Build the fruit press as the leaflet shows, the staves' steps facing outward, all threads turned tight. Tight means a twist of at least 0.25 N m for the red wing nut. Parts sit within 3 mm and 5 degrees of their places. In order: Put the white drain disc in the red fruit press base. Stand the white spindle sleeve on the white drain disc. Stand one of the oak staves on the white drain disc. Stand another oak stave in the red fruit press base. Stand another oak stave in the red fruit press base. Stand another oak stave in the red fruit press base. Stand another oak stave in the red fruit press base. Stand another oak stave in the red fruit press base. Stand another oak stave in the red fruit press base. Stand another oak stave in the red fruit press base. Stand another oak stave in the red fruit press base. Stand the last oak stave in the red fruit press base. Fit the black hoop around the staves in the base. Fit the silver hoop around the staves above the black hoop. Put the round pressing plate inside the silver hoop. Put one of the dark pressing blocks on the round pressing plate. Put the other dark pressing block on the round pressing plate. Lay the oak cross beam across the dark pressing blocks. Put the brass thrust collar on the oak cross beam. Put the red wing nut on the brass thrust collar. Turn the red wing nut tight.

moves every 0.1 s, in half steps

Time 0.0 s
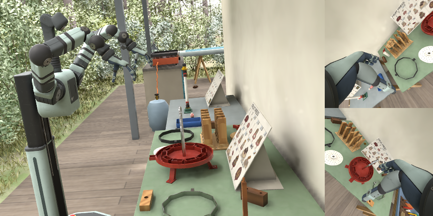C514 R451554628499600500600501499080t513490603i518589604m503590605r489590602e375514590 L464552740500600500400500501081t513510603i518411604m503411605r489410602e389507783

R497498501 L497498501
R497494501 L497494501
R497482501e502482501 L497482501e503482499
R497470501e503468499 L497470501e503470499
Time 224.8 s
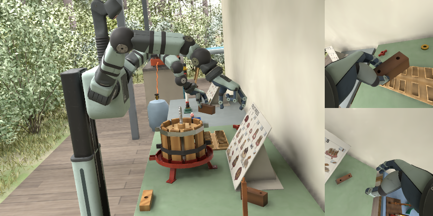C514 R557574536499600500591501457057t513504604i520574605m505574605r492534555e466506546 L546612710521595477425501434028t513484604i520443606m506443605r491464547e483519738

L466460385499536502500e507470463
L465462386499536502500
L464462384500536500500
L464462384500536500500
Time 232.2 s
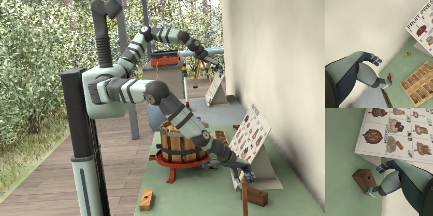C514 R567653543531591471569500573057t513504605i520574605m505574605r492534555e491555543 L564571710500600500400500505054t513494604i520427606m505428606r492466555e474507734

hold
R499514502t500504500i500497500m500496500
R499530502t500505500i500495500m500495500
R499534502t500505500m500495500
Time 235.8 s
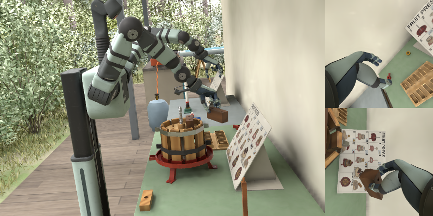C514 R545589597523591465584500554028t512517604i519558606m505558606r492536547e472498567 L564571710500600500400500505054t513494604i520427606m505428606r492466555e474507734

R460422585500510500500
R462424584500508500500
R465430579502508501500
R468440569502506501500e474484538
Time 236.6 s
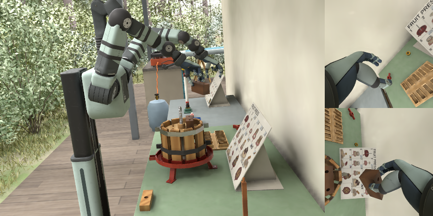C514 R533565625520591463588500547028t512517604i519558606m505558606r492536547e461488584 L564571710500600500400500505054t513494604i520427606m505428606r492466555e475507734

R489490517500502500500
R494496508
hold
hold
hold
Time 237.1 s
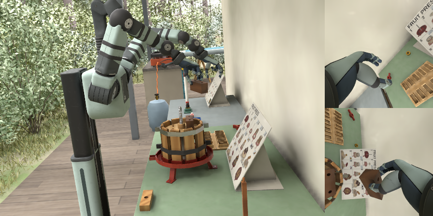C514 R533565627519591463588500547028t512517604i519558606m505558606r492536547e461489585 L564571711500600500400500505054t513494604i520427606m505428606r492466555e475507734

hold
hold
R497500496
hold
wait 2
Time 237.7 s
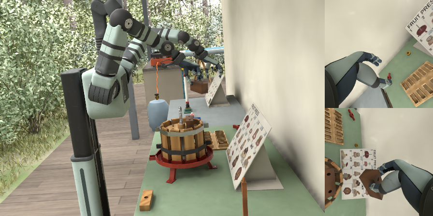C514 R533565627519591463588500547028t512517604i519558606m505558606r492536547e461489585 L564571711500600500400500505054t513494604i520427606m505428606r492466555e475507734

B499502496
B496510486
B491520472
R494496504 L496498504 B487531458
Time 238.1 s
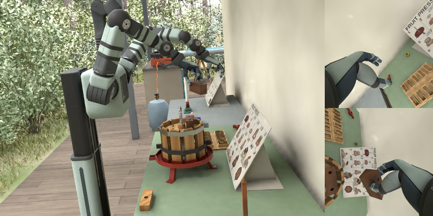C514 R531565625518591463590500543028t512517604i519558606m505558606r492536547e457489587 L565571707500600501400500509054t513494604i520427606m505428606r492466555e477507736

B484540447
B482547437
Rt503527491m500486494 B480551431
B480553428
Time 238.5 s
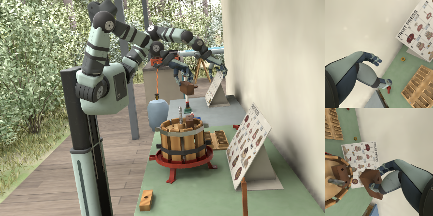C514 R519565625511591460597500526028t512517604i519558606m505558606r492536547e440489601 L568571701500600500404500527054t513494604i520427606m505428606r492466555e487507743

B480552428
B481550431
B482546438
B485539447
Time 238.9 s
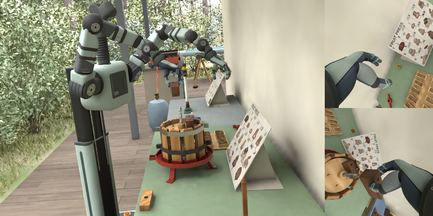C514 R507565627502591458600500505028t512517604i519558606m505558605r492536547e425489619 L570571691500600500411500546054t513494604i520427606m505428606r492466555e500507749

B488530459
B492519473
B496508487
hold
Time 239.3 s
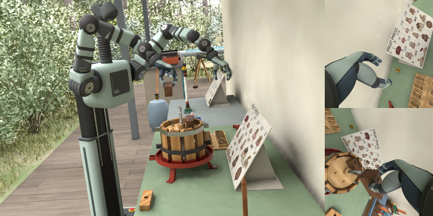C514 R502565629498591458600500496028t512517604i519558606m505558605r492536547e419489628 L571572686500600500416500554054t513494604i520427606m505428606r492466555e506507750

hold
hold
hold
hold
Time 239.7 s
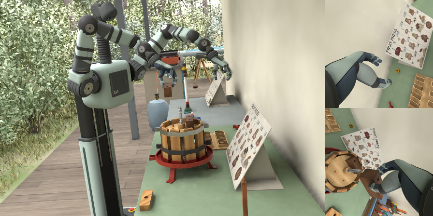C514 R501565628498591458600500496028t512517604i519558606m505558605r492536547e419489628 L571571685500600500416500554054t513494604i520427606m505428606r492466555e505507750

hold
hold
hold
R496504500
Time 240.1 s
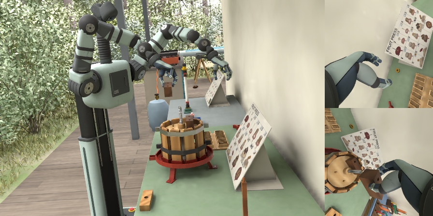C514 R502565628498591458600500496028t512517604i519558606m505558605r492536547e419489628 L571571686500600500416500554054t513494604i520427606m505428606r492466555e505507750

R497512505
R500538509
R501566507
R498592504
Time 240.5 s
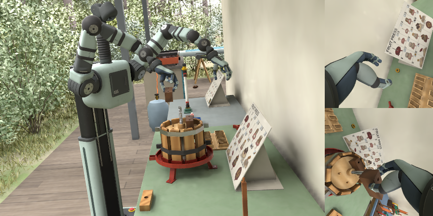C514 R502573630498591458600500496028t512517604i519558606m505558605r492536547e424491629 L571571686500600500416500554054t513494604i520427606m505428606r492466555e505507750

R499600502500498500500
R496596503
R495582502
R496560500
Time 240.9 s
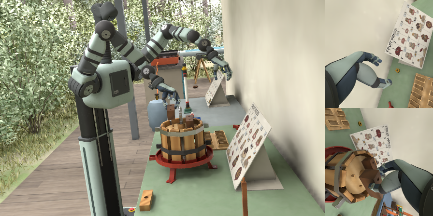C514 R502594630498591458600500497028t512517604i519558606m505558605r492536547e437498630 L571572685500600500416500554054t513494604i520427606m505428606r492466555e505507750

R497540501
R497526501
R496516498
hold
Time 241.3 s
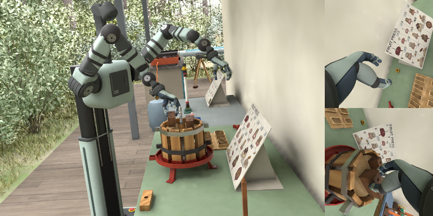C514 R502601630499591458600500497028t512517604i519558606m505558605r492536547e442501630 L571571686500600500416500554054t513494604i520427606m505428606r492466555e505507750

R497500501
R497498501
hold
hold
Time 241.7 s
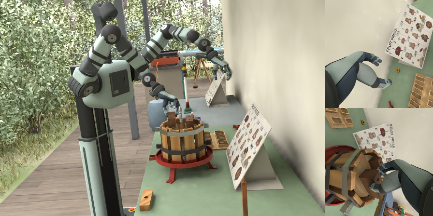C514 R502601630499591458600500497028t512517604i519558606m505558605r492536547e442501630 L571571686500600500416500554054t513494604i520427606m505428606r492466555e505507750

R500506500492500498500t504527491
R503512499487500500500
R500512500491500500500e521516515
R497510501e515514501
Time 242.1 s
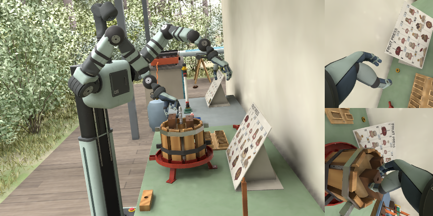C514 R503604630499588453600500497028t514517604i519558606m505558605r492536547e445503634 L571571686500600500416500554054t513494604i520427606m505428606r492466555e505507750

R496512498498500499500e512512499
R496512498
R497514501500502500500
R497512501
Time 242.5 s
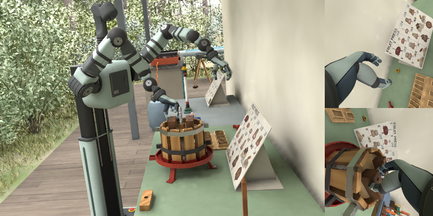C514 R503607630498588452600500496028t514517604i519558606m505558605r492536547e448505634 L571571685500600500416500554054t513494604i520427606m505428606r492466555e505507750

R498506499500502500500t501527491i499485495
hold
hold
Rt501521494i499489497m499490496
R496498500t501507499i500497499m500496499
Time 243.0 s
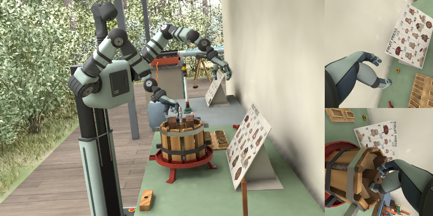C514 R503607630498588452600500496028t513517604i520558605m505558605r492536547e448506635 L571571686500600500416500554054t513494604i520427606m505428606r492466555e505507750

Rt501500500i500501500m500501500
R498496499t501500500
R498480499t501500500i499501500m500501500
R497458501t500499500m500501500
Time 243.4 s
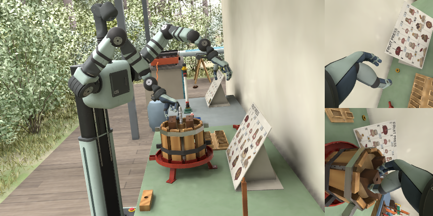C514 R503604630498588452600500496032t514515605i520560605m505560606r492536547e447505635 L571572686500600500416500554054t513494604i520427606m505428606r492466555e505507750

R496430500t500498500i500503500m500503500
R494410499t499495500i500507500m500506500r500499503
R489408495503500499500t499493500i500510500m500509500r500498505
R482422487504500500500t499492500i500510500m500510500r500498506
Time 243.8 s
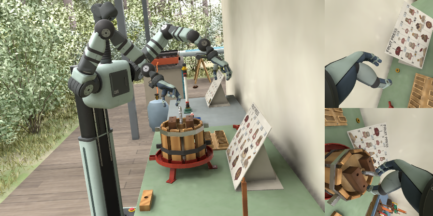C514 R502586629499588453600499496046t513509605i520568605m506567606r492534550e435496632 L571571686500600500416500554054t513494604i520427606m505428606r492466555e505507750

R470458471507500499500t500491500i500510500m500511500r500499505
R454498453509500500500t500493500i500508500m500508500r500500504
R440536436513500500500
R433558428516500499500e465528395
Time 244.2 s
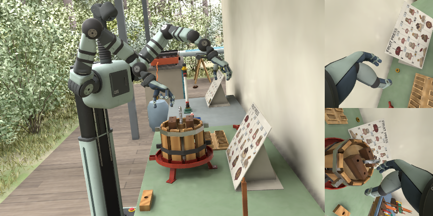C514 R493587621499591459600500496062t513502605i520577606m506576606r492534555e424494620 L571571686500600500416500554054t513494604i520427606m505428606r492466555e505507750

R429570427518502500500e460544384
R431572423521502499500
R437572421521500497500
R444572416523500498500
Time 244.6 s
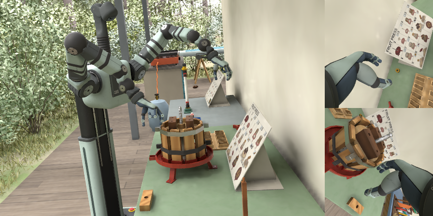C514 R478604602499597475600500495063t513501605i520577606m506577606r492534555e411506593 L571571685500600500416500554054t513494604i520427606m505428606r492466555e505507750

R453574411522500500500
R462574407522500500500
R472574405523500498500
R480574402521500497500
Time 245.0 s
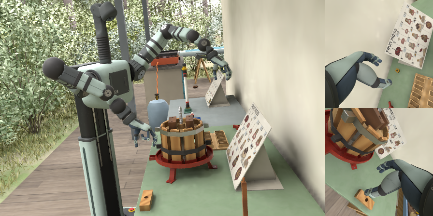C514 R470621582499600493600500494063t513501605i520577606m506577606r492534555e391528577 L570571685500600500416500554054t513494604i520427606m505428606r492466555e505507751

R488572400521500497500
R495570399521500499500
R498572401519500498500
R498574405517502497500
